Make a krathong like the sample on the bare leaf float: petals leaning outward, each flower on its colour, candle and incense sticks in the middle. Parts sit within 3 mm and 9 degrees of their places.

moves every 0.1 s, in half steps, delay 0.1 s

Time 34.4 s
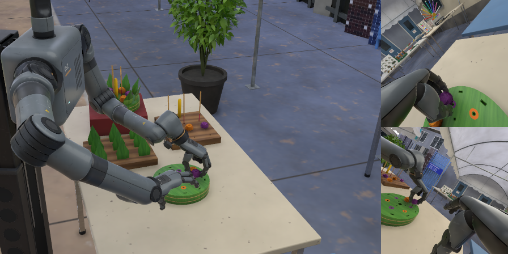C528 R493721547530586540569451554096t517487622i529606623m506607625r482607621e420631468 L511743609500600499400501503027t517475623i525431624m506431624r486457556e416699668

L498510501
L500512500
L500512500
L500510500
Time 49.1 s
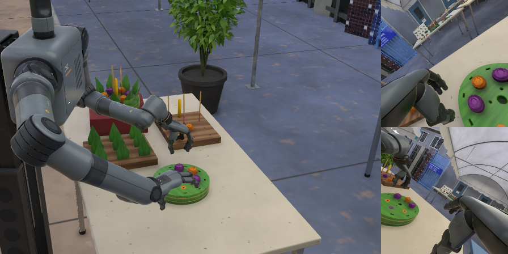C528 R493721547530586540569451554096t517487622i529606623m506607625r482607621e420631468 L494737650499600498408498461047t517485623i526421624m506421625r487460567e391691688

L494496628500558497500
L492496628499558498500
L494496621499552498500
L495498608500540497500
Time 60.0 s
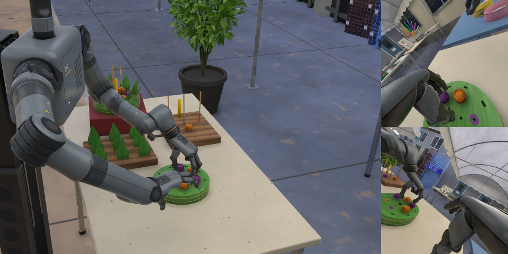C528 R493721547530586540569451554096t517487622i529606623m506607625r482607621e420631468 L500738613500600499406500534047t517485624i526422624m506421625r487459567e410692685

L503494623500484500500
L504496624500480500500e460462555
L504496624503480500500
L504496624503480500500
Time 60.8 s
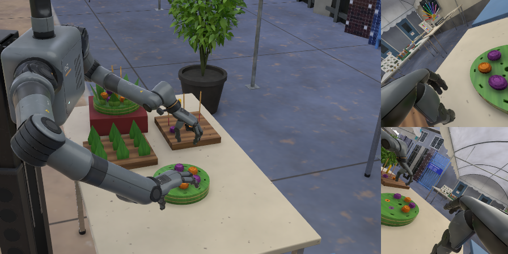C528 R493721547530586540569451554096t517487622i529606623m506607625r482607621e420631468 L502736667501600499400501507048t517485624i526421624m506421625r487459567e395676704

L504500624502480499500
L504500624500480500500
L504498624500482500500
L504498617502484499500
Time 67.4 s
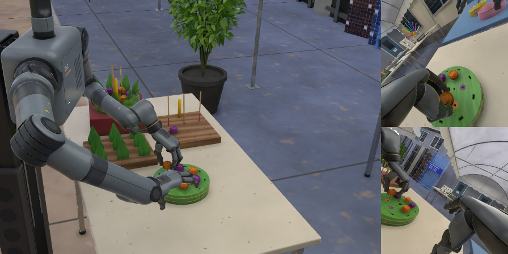C528 R493721547530586540569451554096t517487622i529606623m506607625r482607621e420631468 L484741619501600500407501537027t517475624i526431625m506432625r487458557e395690690

hold
hold
L500502503499502498500
L500506503
L500510503497500500500
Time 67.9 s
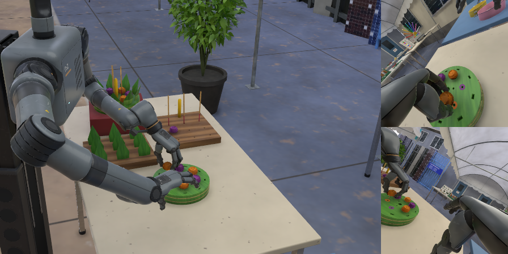C528 R493721547530586540569451554096t517487622i529606623m506607625r482607621e420631468 L484741619502600499407502537027t517475624i526431625m506432625r487458557e395690690

L500510500
L500510500
L500510500
L500510500
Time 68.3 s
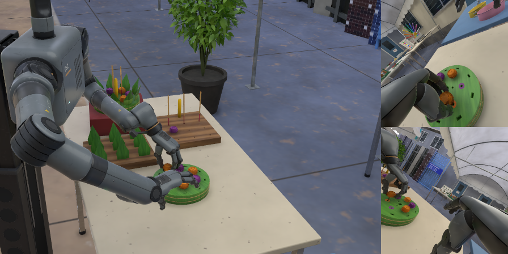C528 R493721547530586540569451554096t517487622i529606623m506607625r482607621e420631468 L484743619502600498407503537027t517475624i526431625m506432625r487458557e394690690

L500510500
L498510501
L500510500
L500512500
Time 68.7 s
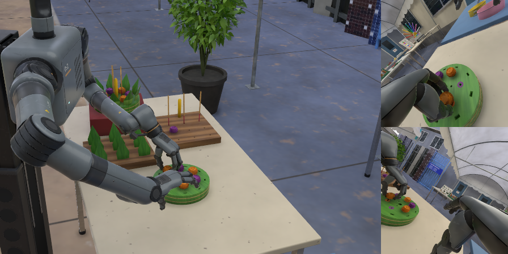C528 R493721547530586540569451554096t517487622i529606623m506607625r482607621e420631468 L484745619502600498407503537027t517475624i526431625m506432625r487458557e394691689

L500512500t500487497i500507498m500506498r500499500
L500510500
L500510500
L500508500
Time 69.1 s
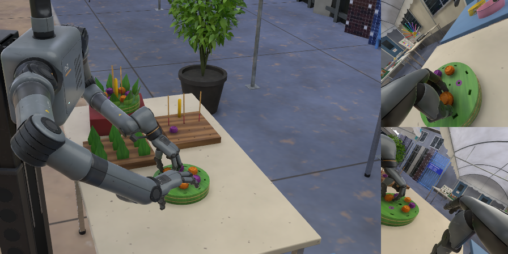C528 R493721547530586540569451554096t517487622i529606623m506607625r482607621e420631468 L484748619502600498407503537027t516475624i526431625m506432625r486458557e393691689

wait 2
Lt501493498i500503499m500503499
Lt501500500i500501500m500501500
Lt500501500i500499500m500499500
Lt500501500i500498500m500498500
Lt500502500i500498500m500497500
Lt500503500i500497500m500497500
Lt500505500i500495500m500495500r500501504
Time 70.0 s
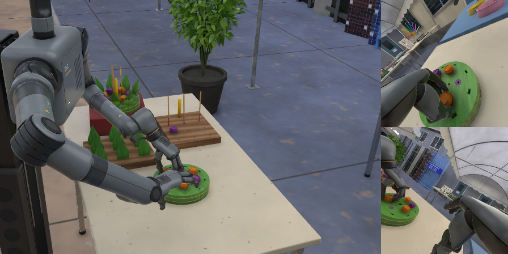C528 R493721547530586540569451554096t517487622i529606623m506607625r482607621e420631468 L484749619502600498407503537034t516478624i526428624m506429625r486457557e393691688

Li500497500r500502506
Li500498500r500502507
Lr500501505
L500492500r500500504
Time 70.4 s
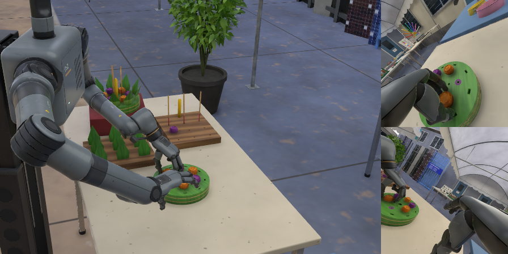C528 R493721547530586540569451554096t517487622i529606623m506607625r482607621e420631468 L484749619502600498407503537041t516482624i526425625m506425625r487460564e393691688

L498480501t501500500
L498466504
L500458507r500500501
L501460526500498500500t500503500i500496500m500496500
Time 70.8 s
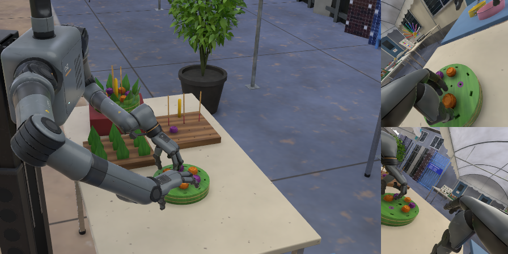C528 R493721547530586540569451554096t517487622i529606623m506607625r482607621e420631468 L484742620502600498407503537041t517482624i526425625m506425625r487459566e393690690

L502472555500492500500
L502484587501480502500
L502490608501468502500i500499500
L503490620501458502500e451474517
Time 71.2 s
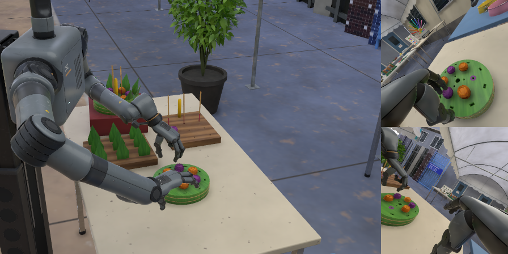C528 R493721547530586540569451554096t517487622i529606623m506607625r482607621e420631468 L484738637502600498403502524048t517485624i526421625m506421625r487459567e387684696

L503494623503452500500e452480509
L504496624503450500500e457486501
L503498627503450500500e462492495
L503500627503448500500e473496492
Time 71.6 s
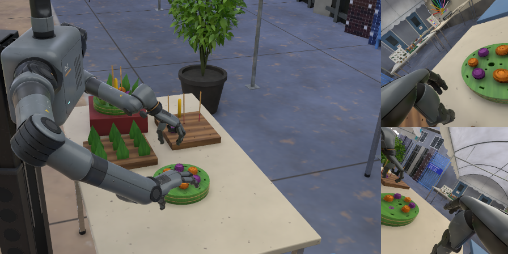C528 R493721547530586540569451554096t517487622i529606623m506607625r482607621e420631468 L485736660502600499400502492048t517485624i526421625m506421625r487459567e380681698

L503500627501448502500
L503500627501450502500
L504500624503452500500
L504500617503458500500
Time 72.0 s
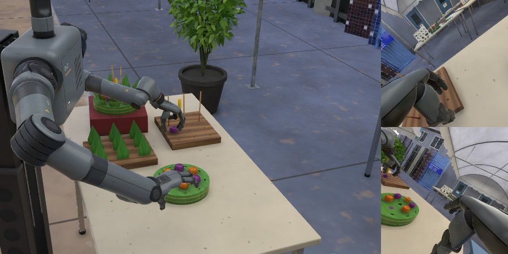C528 R493721547530586540569451554096t517487622i529606623m506607625r482607621e420631468 L486736688501600500410501457048t517485624i526421625m506421625r487459567e375680696

L503502605501468502500
L502502584501480502500e510494510
L502500555e506490513
L501498529502496499500e503494508
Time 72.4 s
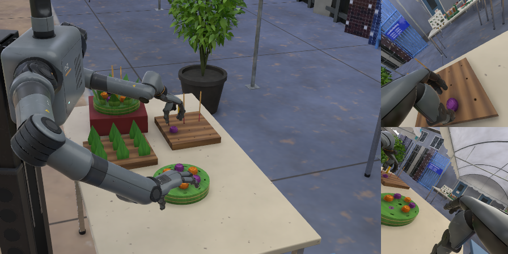C528 R493721547530586540569451554096t517487622i529606623m506607625r482607621e420631468 L487736709500600500421500439048t517485624i526421625m506421625r487459567e377680697

L501498512e500500503
hold
L500500500
hold
L500504500
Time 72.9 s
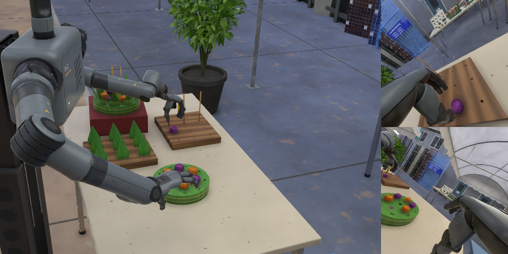C528 R493721547530586540569451554096t517487622i529606623m506607625r482607621e420631468 L487736711501600501421501438048t517485624i526421625m506421625r487459567e377680698

L500510497
L500524497
L500540500
L500548500
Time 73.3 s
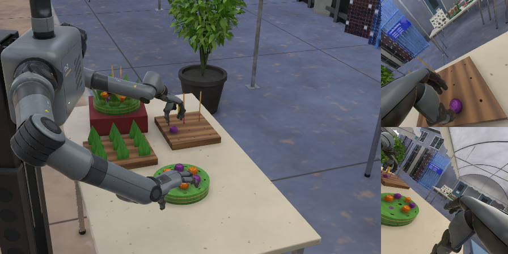C528 R493721547530586540569451554096t517487622i529606623m506607625r482607621e420631468 L487740711500600501421501438048t517485624i526421625m506421625r487459567e377682696

L500550500
L499544498
L499530498
L500516500
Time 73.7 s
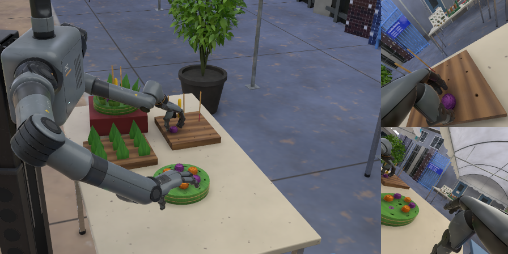C528 R493721547530586540569451554096t517487622i529606623m506607625r482607621e420631468 L487750710500600500421501438048t517485624i526421625m506421625r487459567e378685693

hold
hold
Lt500497500i500503500m500503500
Lt500495500i500505500m500505500
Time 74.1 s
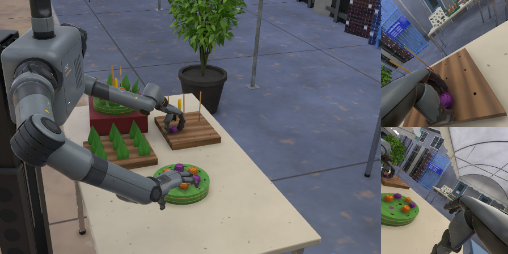C528 R493721547530586540569451554096t517487622i529606623m506607625r482607621e420631468 L487751710501600501421501438047t517485624i526421625m506421625r487459567e379685693

Lt500495500m500505500
Lt500495500i500505500m500505500
Lt500496500i500505500m500505500
Lt500496500m500505500
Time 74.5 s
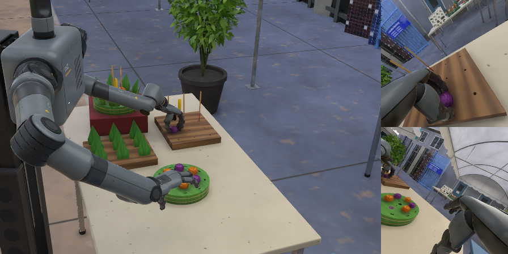C528 R493721547530586540569451554096t517487622i529606623m506607625r482607621e420631468 L487751710501600501421501438035t517479624i526428625m506428625r487459567e379685693

Lt500496500i500505500m500505500
Lt500496500i500505500m500505500
Lt500501500m500501500
Lt500495499i500501500m500502499
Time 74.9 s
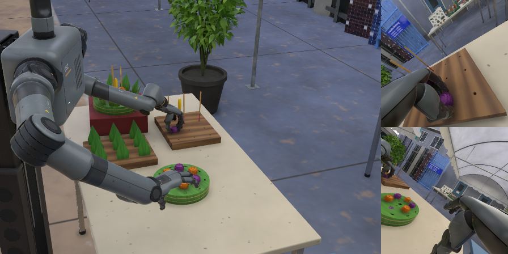C528 R493721547530586540569451554096t517487622i529606623m506607625r482607621e420631468 L487751710501600501421501438029t517478624i525432625m506432625r487459567e379685693

Lt501489497i500502499m500504498r500500497
Lt501484497i500504499m500506498
Lt501486497i500505498r500500497
Li499507498m500507497r500500497
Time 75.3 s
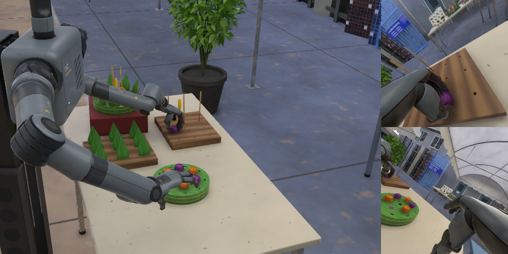C528 R493721547530586540569451554096t517487622i529606623m506607625r482607621e420631468 L487751710501600501421501438027t517475623i526431625m506432625r487459564e379685693

Lr500500497
Lm500507498r500500497
hold
L500498500r500500497
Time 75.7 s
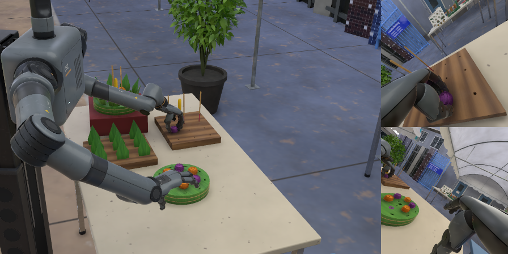C528 R493721547530586540569451554096t517487622i529606623m506607625r482607621e420631468 L487751710501600501421501438027t517475623i526431624m506432625r487459560e379685693

L500486500
L500472500
L500458500r500499498
L499450498e493480517
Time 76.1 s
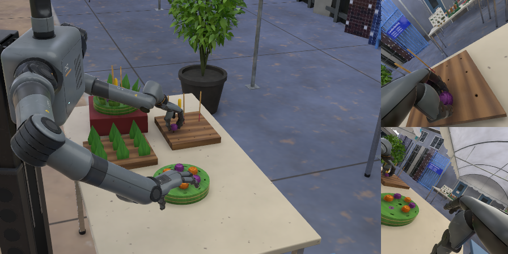C528 R493721547530586540569451554096t517487622i529606623m506607625r482607621e420631468 L487746710501600501421501438027t517475623i526431624m506432625r487459558e378683694

L500456478
L501468453r500498499
L501476421
L502478394
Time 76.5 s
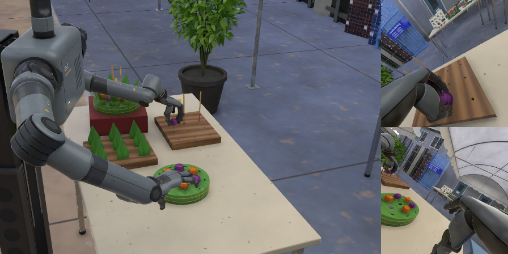C528 R493721547530586540569451554096t517487622i529606623m506607625r482607621e420631468 L487738701501600501421501438027t517475623i526431624m506432625r486457556e377683694

L501480380e512526472
L502482374e519528472
L501486372e526534464
L501488372e532538458
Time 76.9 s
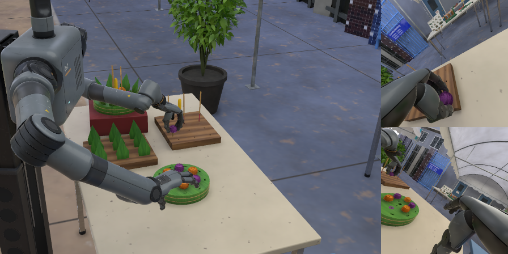C528 R493721547530586540569451554096t517487622i529606623m506607625r482607621e420631468 L487734674501600501421501438027t517475623i526431624m506432625r486457556e381690687

L501488372e536536453
L501490372e541534450
L500492371e543534443
L501496372e545532439
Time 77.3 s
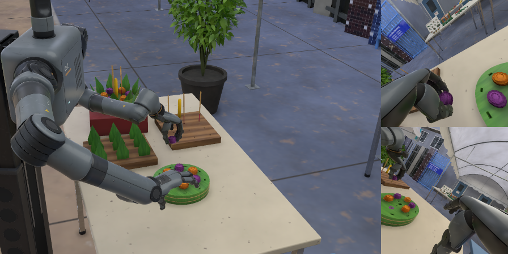C528 R493721547530586540569451554096t517487622i529606623m506607625r482607621e420631468 L487732646501600501422501438027t517475623i526431624m506432625r486457556e389698676

L501498372
L499500374
L501504375
L500512385e539512434
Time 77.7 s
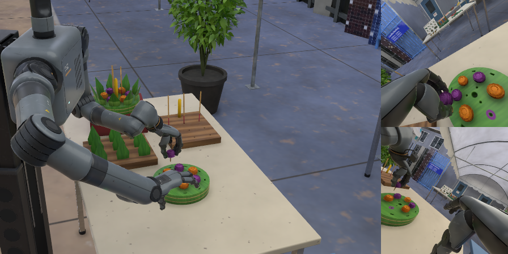C528 R493721547530586540569451554096t517487622i529606623m506607625r482607621e420631468 L487732619501600501422501438027t517475623i526431624m506432625r486457556e399703660

L500524412497502500500
L500532441
L501534473
L500532493
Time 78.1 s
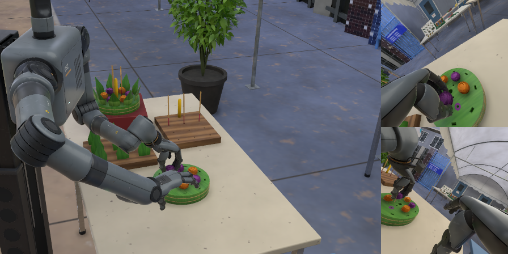C528 R493721547530586540569451554096t517487622i529606623m506607625r482607621e420631468 L487738605501600500421501438027t517475623i526431624m506432625r486457556e403704652

L498520501
L498506501500500500500
hold
L500500500
hold
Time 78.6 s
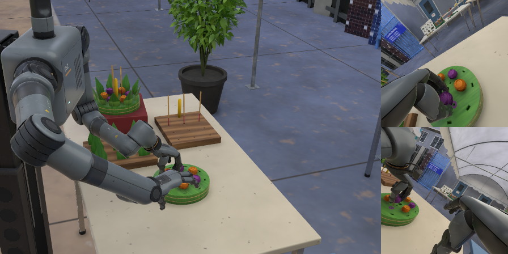C528 R493721547530586540569451554096t517487622i529606623m506607625r482607621e420631468 L487741605501600500421501438027t517475623i526431624m506432625r486457556e402704652

L501504502501500502500
L501510502
L500510500
L500510500501500502500
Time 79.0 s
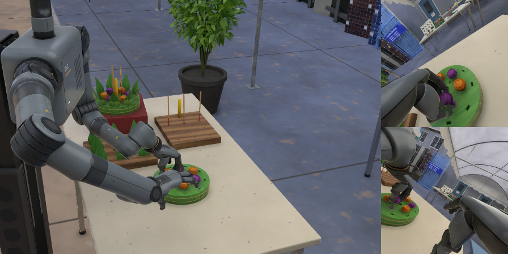C528 R493721547530586540569451554096t517487622i529606623m506607625r482607621e420631468 L487742605500600501421500438027t517475623i526431624m506432625r486457556e402704652

L500510500
L500510500
L498512501
L498512501
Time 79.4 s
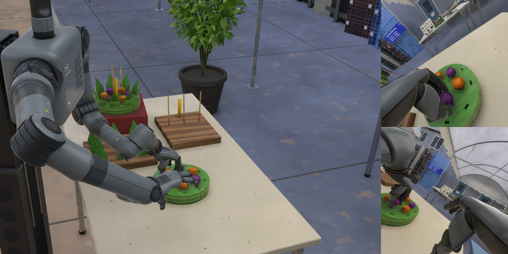C528 R493721547530586540569451554096t517487622i529606623m506607625r482607621e420631468 L487745605499600501421500438027t517475623i526431624m506432625r486457556e402704652

L500510500e507498510
L500510500e513498515
L500510500e513498515
L500510500e511498512
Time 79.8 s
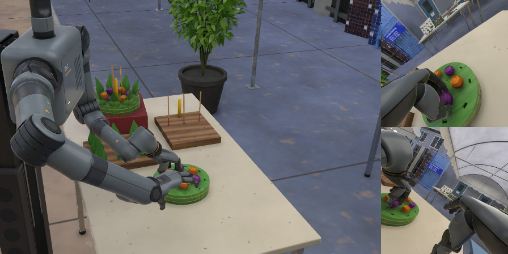C528 R493721547530586540569451554096t517487622i529606623m506607625r482607621e420631468 L487747605499600501421500439027t517475623i526431624m506432625r486457556e404703654

L501510502e507498507
L500510500e502500503
hold
L500502500
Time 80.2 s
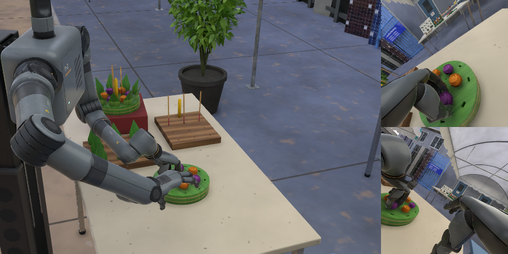C528 R493721547530586540569451554096t517487622i529606623m506607625r482607621e420631468 L487749605499600501421500438027t517475623i526431624m506432625r486457556e405703655

hold
hold
Lt500491498i500505499m500506498
Lt500497500i500502500m500502500
Lt500501500i500499500m500499500
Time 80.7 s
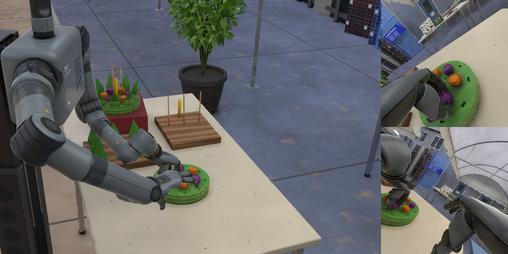C528 R493721547530586540569451554096t517487622i529606623m506607625r482607621e420631468 L487749605499600501421500438027t517475623i525431624m506432625r486457556e405703655

Lt500501500m500498500
Lt500501500i500498500m500498500
Lt500502500i500497500m500497500
Lt500505500i501494500m500494500r500501502
Li500495500m500495500r500502506
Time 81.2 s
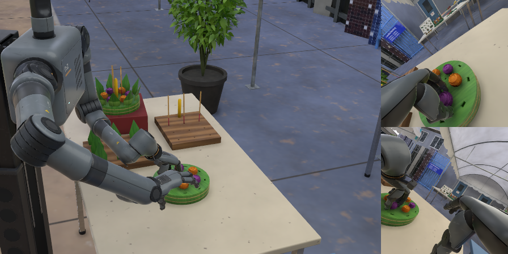C528 R493721547530586540569451554096t517487622i529606623m506607625r482607621e420631468 L487749605499600501421500438035t517479624i526427624m506428625r486457556e405703655

Li500498500r500503506
Lr500502507
L500496500r500501505
L500486500i500499500
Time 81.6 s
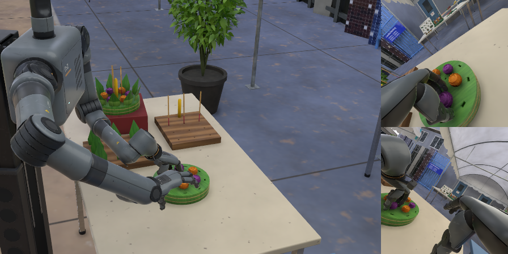C528 R493721547530586540569451554096t517487622i529606623m506607625r482607621e420631468 L487749605499600501421500438041t517482624i526425624m506424625r487460565e405703655

L500472500i500499500r500500502
L501462504
L504456509t500497500i500502500m500503500
L510460532t500495500i500504500m500506500
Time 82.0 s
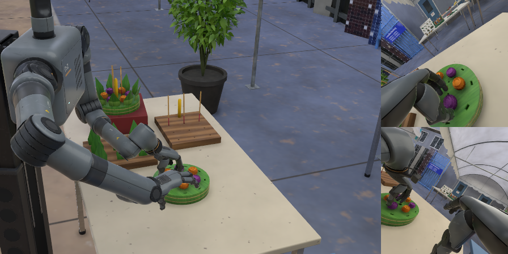C528 R493721547530586540569451554096t517487622i529606623m506607625r482607621e420631468 L487741606499600501421500439041t517482624i526425624m506425625r487460566e406703655

L518462561t500495500m500505500
L521462590500502500500t500499500i500499500m500501500e494490558
L524460608500506500500t500495499i500502500m500502499e490486570
L524460615500508500500t500499500m500501500e484482572
